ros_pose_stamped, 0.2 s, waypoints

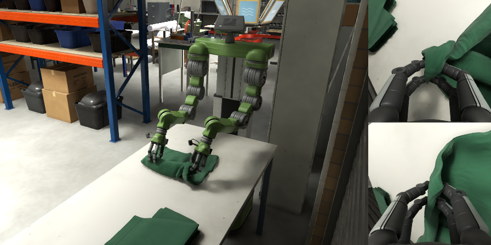R 676 -149 829, 55 2 -83, -83 -7 -55, 0, tips 19 -4 148, 18 11 148, -18 8 148, -18 -8 148. L 672 110 849, 54 -13 -83, -65 -70 -31, 1, tips 18 10 144, 18 -7 144, -18 -9 144, -18 6 142. Base. Camera 1835 730 1702, -79 -46 -41, -51 86 1
right_pose: {position: {x: 0.6765, y: -0.1487, z: 0.8289}, orientation: {x: -0.701, y: 0.652, z: -0.206, w: 0.202}}
right_gripper: {position: 0.0000}
right_thumb: {thumb_x: 0.0195, thumb_y: -0.0040, thumb_z: 0.1475}
right_index: {index_x: 0.0184, index_y: 0.0111, index_z: 0.1485}
right_middle: {middle_x: -0.0184, middle_y: 0.0084, middle_z: 0.1480}
right_ring: {ring_x: -0.0184, ring_y: -0.0076, ring_z: 0.1476}
left_pose: {position: {x: 0.6717, y: 0.1095, z: 0.8491}, orientation: {x: -0.876, y: 0.387, z: -0.283, w: 0.052}}
left_gripper: {position: 0.0010}
left_thumb: {thumb_x: 0.0182, thumb_y: 0.0102, thumb_z: 0.1444}
left_index: {index_x: 0.0184, index_y: -0.0068, index_z: 0.1438}
left_middle: {middle_x: -0.0184, middle_y: -0.0088, middle_z: 0.1441}
left_ring: {ring_x: -0.0184, ring_y: 0.0064, ring_z: 0.1425}
base: {forward: 0.0000, left: 0.0000, turn_left: 0.000}

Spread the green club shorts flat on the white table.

right_pose: {position: {x: 0.6778, y: -0.1478, z: 0.8248}, orientation: {x: -0.707, y: 0.657, z: -0.187, w: 0.182}}
right_thumb: {thumb_x: 0.0183, thumb_y: 0.0279, thumb_z: 0.1260}
right_index: {index_x: 0.0184, index_y: -0.0353, index_z: 0.1154}
right_middle: {middle_x: -0.0184, middle_y: -0.0355, middle_z: 0.1144}
right_ring: {ring_x: -0.0184, ring_y: 0.0355, ring_z: 0.1146}
left_pose: {position: {x: 0.6726, y: 0.1110, z: 0.8437}, orientation: {x: -0.883, y: 0.390, z: -0.257, w: 0.048}}
left_gripper: {position: 0.0000}
left_thumb: {thumb_x: 0.0183, thumb_y: -0.0134, thumb_z: 0.1305}
left_index: {index_x: 0.0184, index_y: 0.0257, index_z: 0.1217}
left_middle: {middle_x: -0.0184, middle_y: 0.0249, middle_z: 0.1216}
left_ring: {ring_x: -0.0184, ring_y: -0.0247, ring_z: 0.1222}
base: {forward: -0.0006, left: 0.0000, turn_left: 0.000}
